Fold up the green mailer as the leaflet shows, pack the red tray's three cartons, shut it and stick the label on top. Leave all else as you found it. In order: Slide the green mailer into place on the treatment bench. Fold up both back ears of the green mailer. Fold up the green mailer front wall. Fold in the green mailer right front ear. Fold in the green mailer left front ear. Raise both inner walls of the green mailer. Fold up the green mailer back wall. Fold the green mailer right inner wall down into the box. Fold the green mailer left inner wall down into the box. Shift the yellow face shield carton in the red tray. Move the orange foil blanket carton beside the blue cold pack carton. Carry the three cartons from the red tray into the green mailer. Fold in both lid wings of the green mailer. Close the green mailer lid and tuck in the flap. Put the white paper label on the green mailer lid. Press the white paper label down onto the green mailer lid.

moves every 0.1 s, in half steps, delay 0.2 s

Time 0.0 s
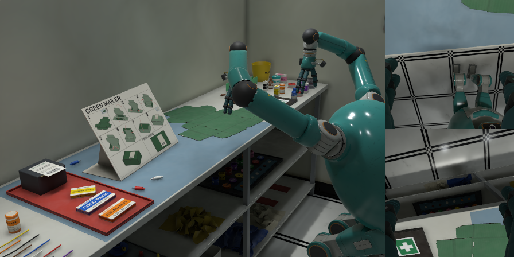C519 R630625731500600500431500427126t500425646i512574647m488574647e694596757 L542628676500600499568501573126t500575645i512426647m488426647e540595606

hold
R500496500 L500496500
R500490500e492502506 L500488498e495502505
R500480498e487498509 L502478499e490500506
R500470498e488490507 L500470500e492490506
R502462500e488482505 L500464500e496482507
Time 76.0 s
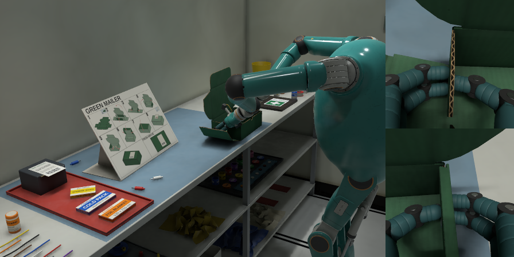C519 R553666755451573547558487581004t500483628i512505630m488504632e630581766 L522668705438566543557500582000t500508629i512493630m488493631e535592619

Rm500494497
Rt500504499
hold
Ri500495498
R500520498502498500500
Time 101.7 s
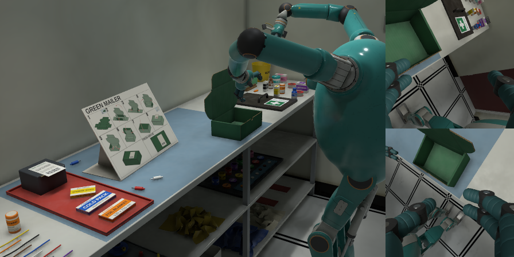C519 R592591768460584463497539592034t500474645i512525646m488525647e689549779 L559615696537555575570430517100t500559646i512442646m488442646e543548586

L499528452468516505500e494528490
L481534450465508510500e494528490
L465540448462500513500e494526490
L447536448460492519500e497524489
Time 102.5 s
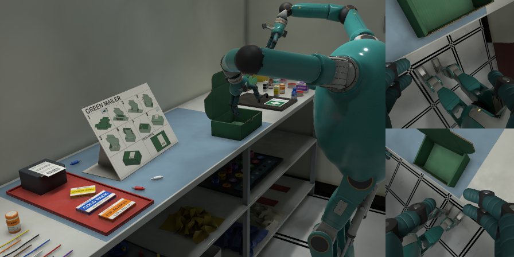C519 R592590768460584463497539592034t500474645i512525646m488525647e689549778 L549628674531588537578454542100t500559646i512442646m488442646e540560580

L422506456475470527500e500514490
L426502457479470526500e500514490
L435500462484470523500e500514492
L444492468488474522500e502508492
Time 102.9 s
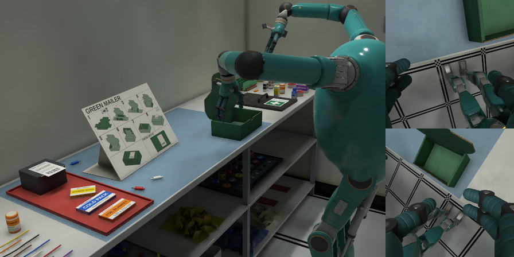C519 R592591768460584464497539592034t500474645i512525646m488525647e689549778 L532631663506598521573481566100t500559646i512442646m488442646e540564578

L455494473489480518500e501508496
L466494479493484513500e500506498
L479496487496488507500
L491500494497494503500
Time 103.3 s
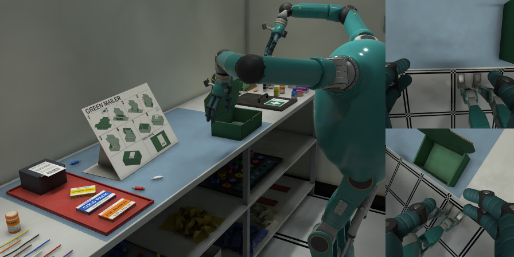C519 R592590768460584464497539592034t500474645i512525646m488525647e689549779 L520630656489599512561497579100t500559646i512442646m488442646e541566576

L498498500
hold
hold
hold
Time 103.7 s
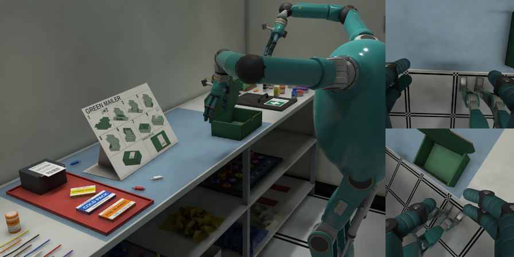C519 R592591768460584464497539592034t500474645i512525646m488525647e689549779 L518630655486599510558500582100t500559646i512442646m488442646e541566576

B500502500
L500500500 B500505500
B501507500
B501510500
B501512500
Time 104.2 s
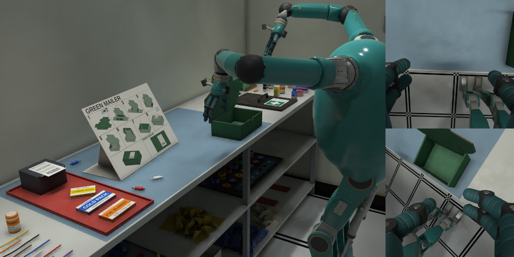C519 R591591767460584463497539592034t500474645i512525646m488525647e688549778 L517629654486599510558500581100t500559646i512442646m488442646e540566575

B501515500
B501517500
B501519500
B501521500
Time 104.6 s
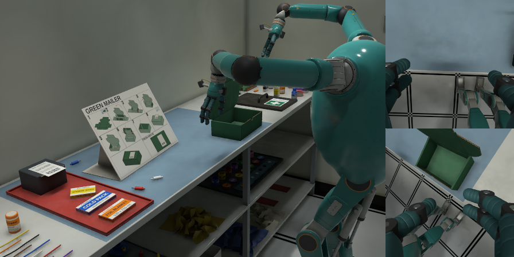C519 R587591763460584463497539592034t500474645i512525646m488525647e685549774 L513629649486599510558500581100t500559646i512442646m488442646e537566571

B502524500
B502526500
B502528500
B502529500
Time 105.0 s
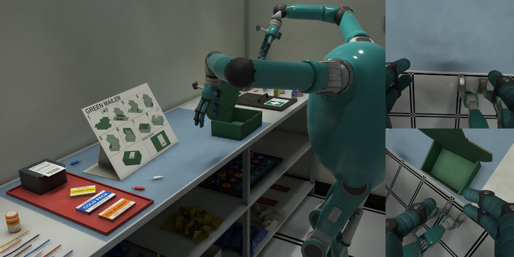C519 R581591755460584463497539592034t500474645i512525646m488525647e679549767 L507629642486599510558500581100t500559646i512442646m488442646e531566564

B502531500
B502532501
B502534501
B502535500
